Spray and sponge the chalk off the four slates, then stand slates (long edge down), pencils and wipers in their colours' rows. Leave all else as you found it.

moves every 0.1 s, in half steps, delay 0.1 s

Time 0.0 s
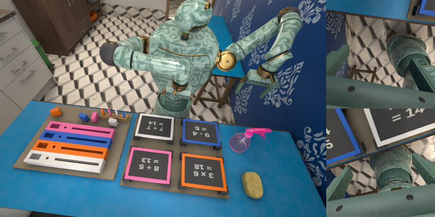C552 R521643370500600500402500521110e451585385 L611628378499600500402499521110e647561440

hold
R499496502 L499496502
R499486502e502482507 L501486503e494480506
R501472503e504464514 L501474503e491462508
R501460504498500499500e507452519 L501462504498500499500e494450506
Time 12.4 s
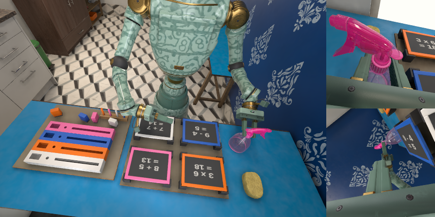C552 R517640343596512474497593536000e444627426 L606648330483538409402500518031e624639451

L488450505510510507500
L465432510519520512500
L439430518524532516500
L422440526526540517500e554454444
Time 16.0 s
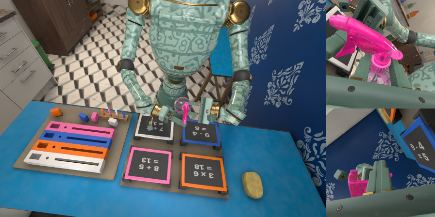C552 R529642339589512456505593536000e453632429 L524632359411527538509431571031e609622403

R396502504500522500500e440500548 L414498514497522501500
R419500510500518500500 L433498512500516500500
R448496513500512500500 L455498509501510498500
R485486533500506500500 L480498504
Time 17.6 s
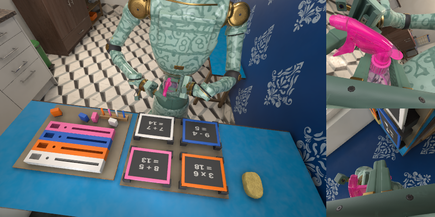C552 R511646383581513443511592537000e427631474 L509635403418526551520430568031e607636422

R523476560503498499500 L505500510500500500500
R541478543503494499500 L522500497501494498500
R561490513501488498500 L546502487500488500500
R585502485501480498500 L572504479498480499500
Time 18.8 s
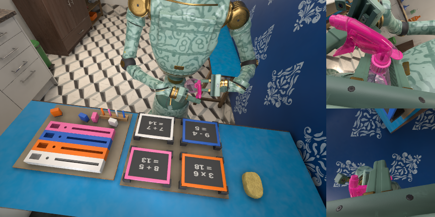C552 R558646380595513472499592539000e452640446 L549635399406527522497429571031e640629446

R506476554500498500500
R502478547500498500500
R503488524 L502502494
hold
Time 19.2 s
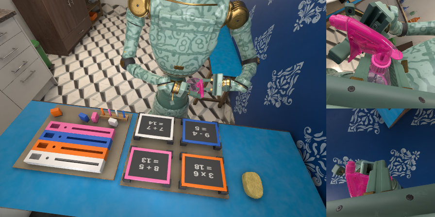C552 R559643387595514473498592539000e452640448 L551634400406526522497428570031e642628448

hold
hold
R500506481
R492518453e511494472
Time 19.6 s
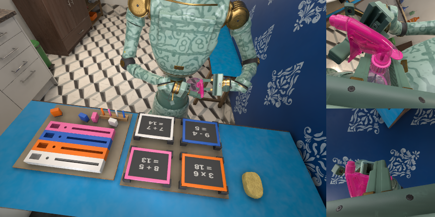C552 R559644386595514474498592539000e452640448 L551634400406526522497428570031e642628448

R471512466
R447502494497498501500 L503500490498496499500
R432492508486488510500 L512494481498488493500
R431488512475476519500 L528492459495478484500
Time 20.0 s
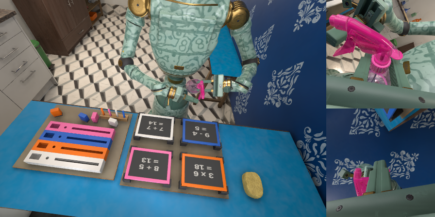C552 R551646381596514475496593537000e449639446 L551635398406527519494429571031e642628448

R439488508464468526500 L545488432493466477500
R447488508459464529500 L553486418491458474500e528474498
R447486508457462530500 L559484414490454474500e523476499
R443486507457460530540 L564484411489454475500e523476495
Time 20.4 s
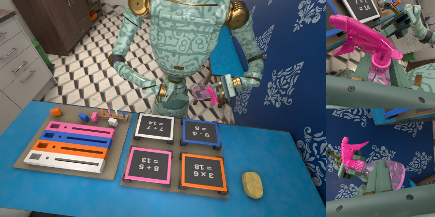C552 R539643383596528492472596508000e437631440 L562633383410544493464437569031e647623448

R439486508457460530540 L570486407487452475500e519480493
R437486507457462530540 L573490404486452477500e511486491
R432484508457462528540 L575492404484452478500e501496492
R424482507457460528540 L579494406481452479500e492506491
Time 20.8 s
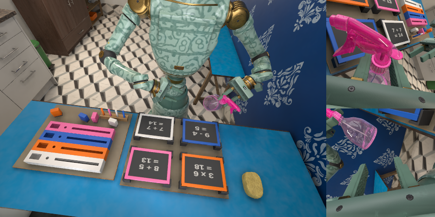C552 R525641384587548506456584467064e428622434 L577630364428556460432452555031e651619447

R418480505457460530531 L580502408479454481500e481520494
R417478505457460530500 L580510408477456480500e468532496
R410476505457460528500 L581520412473460481500e455544502
R404476505457460528500 L578532420469462479500
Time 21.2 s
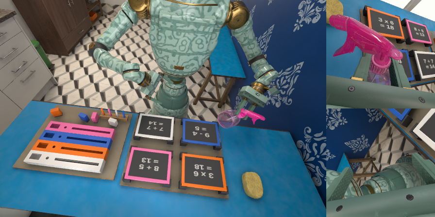C552 R508636385573568510456557430110e419611431 L594631344455556431411472536031e647622445

R400474504459460529500 L568548433465468478500
R398472503459460529500 L552556449464476476500
R394472504459460529500 L529556474473484479500
R398472503462462528500 L511546493483492486500
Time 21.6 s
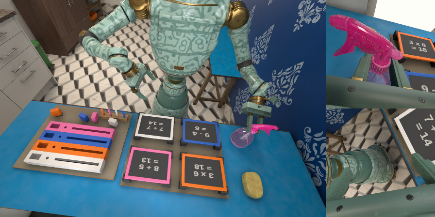C552 R483630386553585503475519405110e407597437 L608642330481540411402496519031e632634449

R418476501470470522500 L502538501492498493500
R443482501481480515500 L500530500497500497527
R471490499491490510500 L500518500500500500500
R490496499497496503500
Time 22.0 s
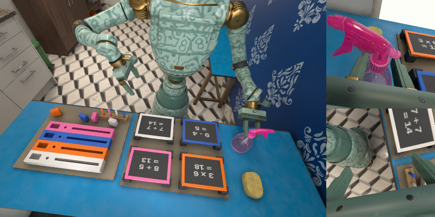C552 R471627386543590496489501401110e403592442 L609649330483537409402500518055e630636451

hold
hold
hold
L505492518
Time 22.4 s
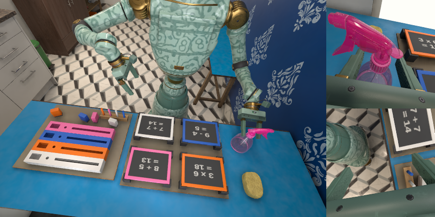C552 R470627386542591496490501400110e402591442 L609649330483537409402500518058e630636451

L508482540
L513472563
L518464575504502499500
L527450559520506496500
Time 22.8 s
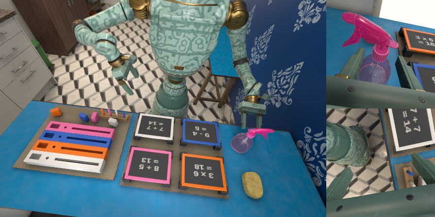C552 R470627386542591496490501400110e402591442 L611645340483538409402500518058e632635459

L533438534538510493540
L535436507551506491500
L537438491556500491500
L538444481556492489500
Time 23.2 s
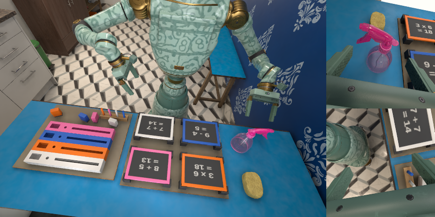C552 R470626386542591496490501401110e402591442 L617632346481563425403498523098e651620455

L538450479556488489500e536394381
L538456481554486488500e504424390
L532462485548488488500e484448400
L525470489537492491500e480464424
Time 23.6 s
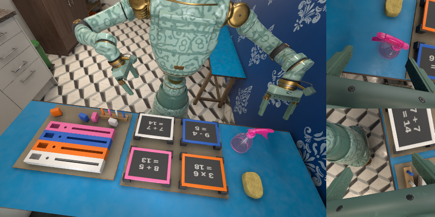C552 R470627386542591496490501400110e402591442 L625623342492589455401498513098e660599431

L513478492523494493500
L506488496512496495500
hold
hold
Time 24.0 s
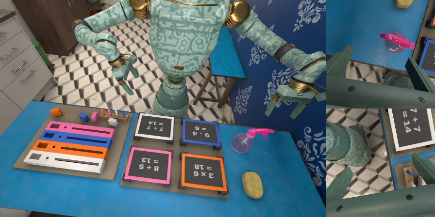C552 R470627385542591496490501400110e402591442 L627619341497595470400500509098e657593419

hold
B501499500
B504496500
B508493500
B513489499
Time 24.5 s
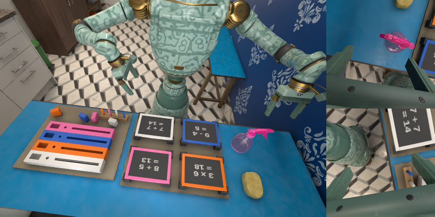C552 R470626385542591496490500400110e402591442 L627620340497595469400500509098e656593419

B517485499
B521481500
B523479500
B525477499
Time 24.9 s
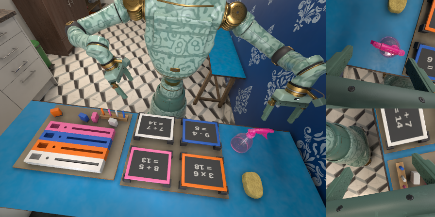C552 R463626379542591496490501401110e395591436 L620620334497595469400500509098e649593412

B527476499
B528475499
B528475499
B527476499
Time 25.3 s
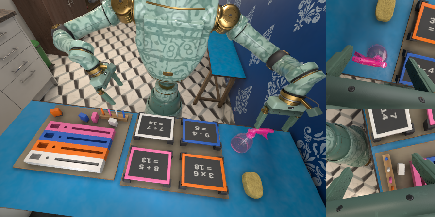C552 R449627367542591496490501401110e380591423 L606620321497595469400500510098e634593399

B526477499
B524479499
B521481500
B517484500
